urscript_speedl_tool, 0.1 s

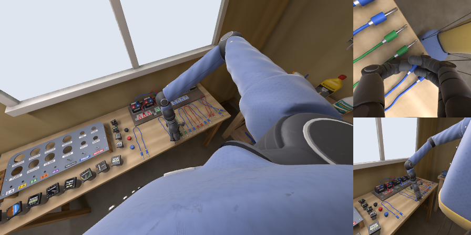R 5 852 377, 22 95 -22, -19 -18 -97, 0, tips 0 -12 157, 15 0 158, -15 14 160. Base. Head -24 57. Camera 859, 0 84 55, 100 0 0

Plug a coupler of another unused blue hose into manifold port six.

speedl(in_tool([0.000, 0.000, 0.000, 0.00, 0.00, 0.00]), a=5)
rq_move(255)
set_thumb([0.000, 0.000, 0.000])
set_index([0.000, 0.000, 0.000])
set_middle([0.000, 0.000, 0.000])
set_base([0.000, 0.000, 0.00])
set_head([0.00, 0.00])
